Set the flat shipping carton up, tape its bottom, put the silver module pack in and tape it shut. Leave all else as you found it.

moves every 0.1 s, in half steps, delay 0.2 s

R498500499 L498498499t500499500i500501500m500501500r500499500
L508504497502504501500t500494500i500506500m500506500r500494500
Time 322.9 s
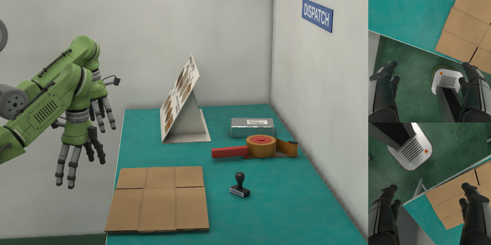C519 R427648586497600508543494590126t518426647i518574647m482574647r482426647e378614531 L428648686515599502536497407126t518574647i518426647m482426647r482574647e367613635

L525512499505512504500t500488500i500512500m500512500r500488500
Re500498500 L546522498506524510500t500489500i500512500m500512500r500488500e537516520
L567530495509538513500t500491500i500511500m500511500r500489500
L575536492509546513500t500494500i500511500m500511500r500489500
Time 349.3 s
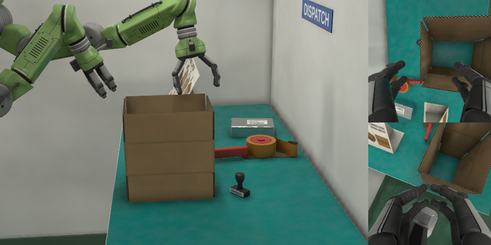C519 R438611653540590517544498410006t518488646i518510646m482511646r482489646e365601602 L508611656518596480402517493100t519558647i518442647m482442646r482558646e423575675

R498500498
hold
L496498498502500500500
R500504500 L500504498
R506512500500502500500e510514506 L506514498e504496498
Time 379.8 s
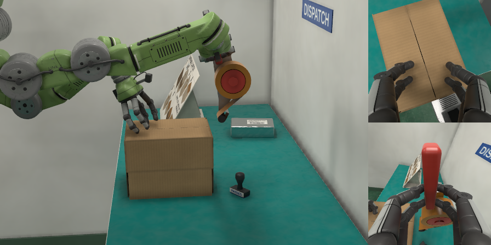C519 R522583651510539592597474501015t518486646i518517646m482517646r482485646e440569582 L467638651542590487471500404064t518540647i518460647m482453647r482543646e375622665

R494574501 Lm500495500
R492570497502500500500 Lm500497500r500510501
R489562495500500504500 Lm500498501r500508501
R486540496499500510500 Lm500499501r500507501
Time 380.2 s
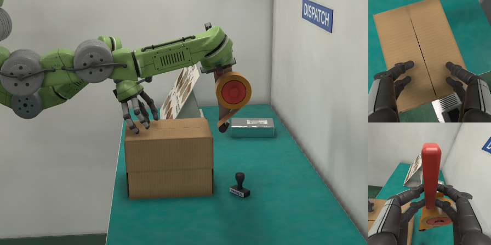C519 R521596653508539592597475502015t518486646i518517646m482516646r482485646e440577582 L467637651542590487471500404064t518540647i518460647m482452647r482545647e375622665

R484520496498498514500 Lm500501501r500506501
R484504496498496518500e512480499 Lm500502501r500505501e496506500
R484496496498496520500 Lm500503500r500503501
R482498496498498522500 Lm500504500r500502501
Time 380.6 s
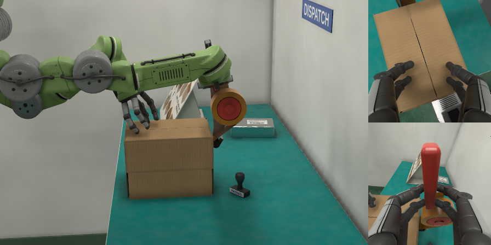C519 R519604652504540592599483503015t518485646i518516646m482516646r482485646e441577582 L467637651542590487471500404064t518540647i518460647m482453647r482546647e375621665

R482498496498498520500i501463476m501461475r501538477 Lm500505500r500500501
R484496496498498518500t501531484i501465479r501539476 Lm500506501r500499501
R486484496t501532483i501467480m501462477e506494501 Lm500507501r500497501e498518500
R488472499 Lm500508501r500496501
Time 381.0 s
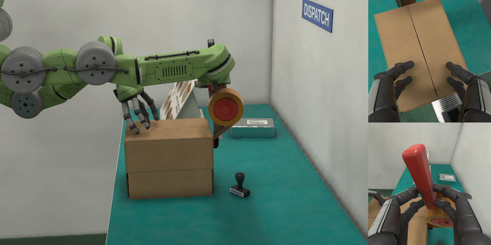C519 R517604651497541591600496505015t517481648i518512644m482516644r482485647e443571582 L467637651542590487471500404064t518540647i518460647m482454646r482547647e375621665

R488466499 Lm500509500r500494500
R488458499 Lm500510500r500493500
R488466497 Lm500511500r500491500
R490476499 Lm500512500r500490500
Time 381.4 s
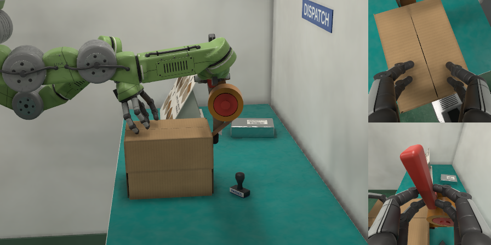C519 R517598651496542591600497506015t517481648i518512644m482517645r482486647e442571582 L467637651542590487471500404064t518540647i518460647m482455646r482547647e375622665

R492488499 Lm500513500r500488500
Rt502533482i500467481 Lm500514500r500487500
Lm500514500r500486501
Lm500514500r500486501
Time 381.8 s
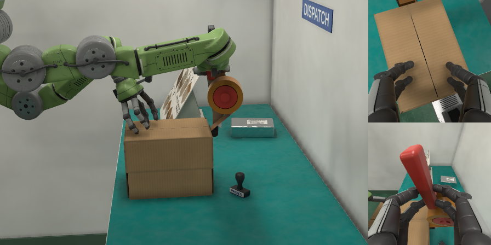C519 R516594651496542591600497506015t517481648i518512644m482517645r482486647e442570582 L467637651542590487471500404064t518540647i518460647m482456646r482546646e375622665

Lm500514500r500485500
R486498500500500500500e492530499 Lr500485500e496506500
R476496499501500490500i500468482e478562498 Lr500485500
R460494500502500480500 Lr500486500
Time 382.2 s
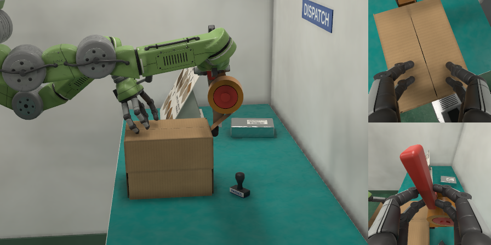C519 R516594651496542591600496506015t517481648i518512644m482517645r482486647e441573582 L467637651542590487471500404064t518540647i518460647m482461646r482543647e375622665

R446490500503498474500 Lm500510500
R434492499501496470500r500539475 Lm500509500
R428494500501496470500 Lm500508500
R420504499501496472500 L498520502
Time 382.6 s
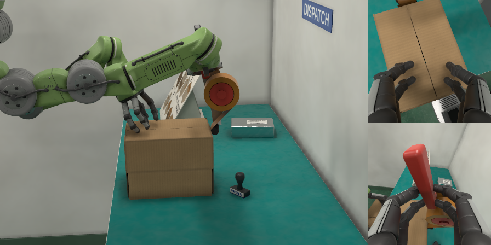C519 R508593650504540591597477506015t518482647i518513644m482516644r482485647e430592581 L467637651542590487471500404064t518540647i518460647m482462647r482539647e375622665

R414512499501494474500 L498516504t500498500i500502500r500491500
R414516499500494478500 L497502512t500492500i500508500m500509500r500490500
R418518499500494484500t501533482i500466481m500462478 L498486520500498500500t500488500i500512500m500513500r500487500
R432514499499496490500 L503472528494498501500t500488500i500512500m500512500r500487500
